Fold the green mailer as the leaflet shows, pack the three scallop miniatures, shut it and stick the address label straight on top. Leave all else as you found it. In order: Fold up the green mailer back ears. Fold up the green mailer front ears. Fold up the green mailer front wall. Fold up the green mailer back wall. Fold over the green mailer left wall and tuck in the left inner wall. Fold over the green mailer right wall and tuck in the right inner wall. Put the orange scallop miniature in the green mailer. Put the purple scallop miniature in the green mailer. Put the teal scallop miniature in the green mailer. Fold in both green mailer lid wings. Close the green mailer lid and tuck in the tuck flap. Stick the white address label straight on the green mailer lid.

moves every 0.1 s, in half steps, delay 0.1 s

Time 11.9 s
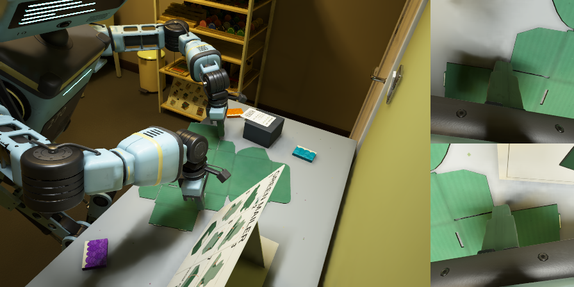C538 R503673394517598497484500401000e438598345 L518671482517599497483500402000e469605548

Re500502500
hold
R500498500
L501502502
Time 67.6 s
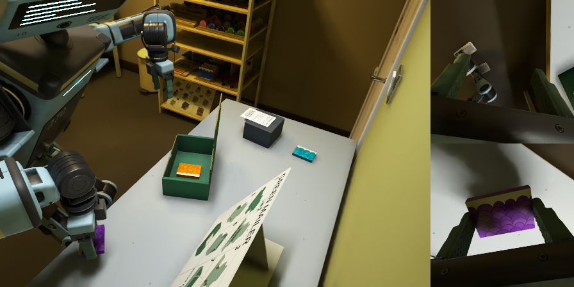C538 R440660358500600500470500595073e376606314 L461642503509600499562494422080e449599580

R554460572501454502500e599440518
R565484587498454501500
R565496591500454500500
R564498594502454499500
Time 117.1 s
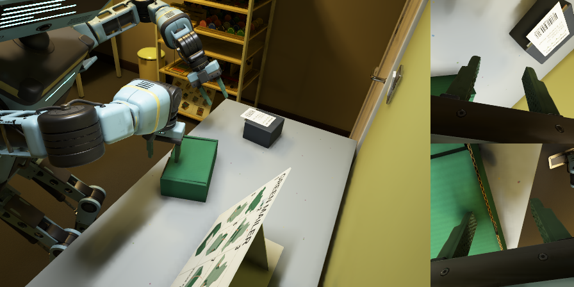C538 R471659430494600501401494513070e443586360 L514641493553581476583445495055e438585567

L561510531514548474500
L561508531507530481500
L543506522505516491500
L519502507503506496500
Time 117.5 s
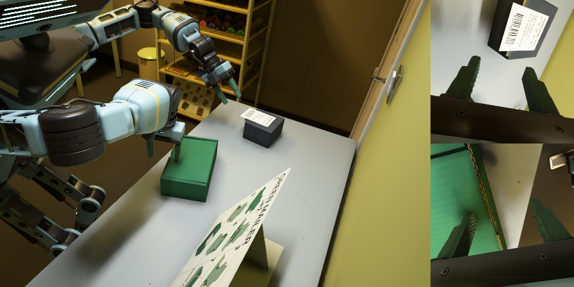C538 R471659430495600500401495513070e443586361 L527643500557574465564433463055e438592569

hold
hold
R498484501500504504510
R500458500500514504500
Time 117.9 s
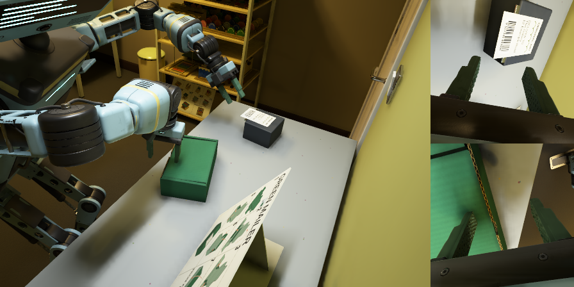C538 R471659430495600501401495513070e443586361 L530643501558573464562432460055e438592569

R505438497499534503500 L501500502
R513438494497554499500
R531452490496564500500
R549466486496564500500e496476515
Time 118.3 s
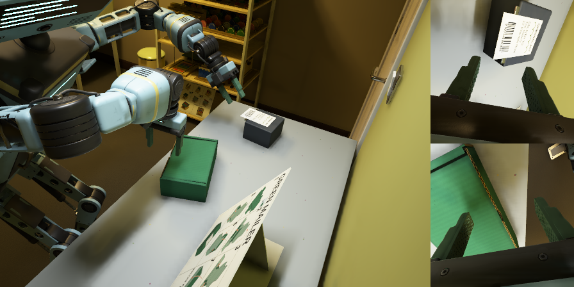C538 R472648429494600501407494537080e441580360 L530643501558573464562432461055e438592569

R558482482496564502500e500484520
R560492481496564502500 L502502499500500500489e501496497
R561496478495564503500 L518510500500502500500e510500489
R561496480495564503500 L536520501e519508480
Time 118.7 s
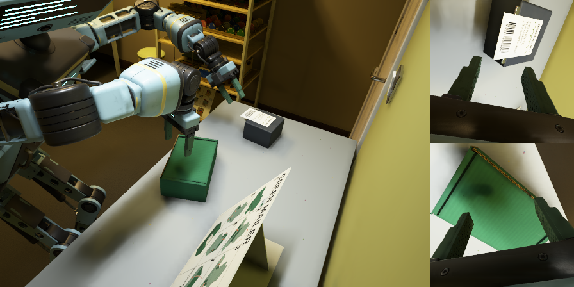C538 R484644426493600500436496577080e441577364 L530643501558573464562432461046e438592569

R561498480495564503500 L542530500
R561498480496564502500 L540532497500502500500
R561496480497564504500 L535534490
R560496481497560504500 L531532486500502500460
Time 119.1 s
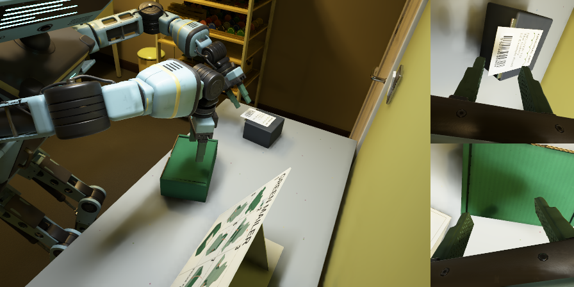C538 R497643421492600500480498598080e444579371 L538649501557574463561432460044e443595564

R561498480496542502500 L517522490500502500460
R557498480498522501500 L505506496500500500464
R536500488 L507504497499500498500
R515502495
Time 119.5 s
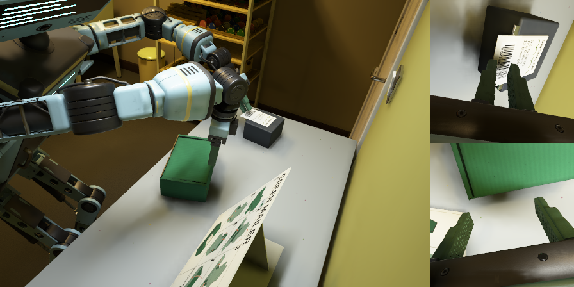C538 R510642418490599501512500599080e447585381 L541654500555575463562433459008e446598560

R505502497
R504502498500500500500
R500500500
hold
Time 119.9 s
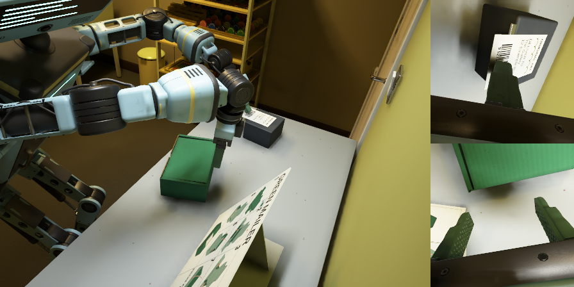C538 R512642416490599501513500599080e448586383 L543654498556574462561432459000e447598560

hold
R500500500 L498498501
hold
hold
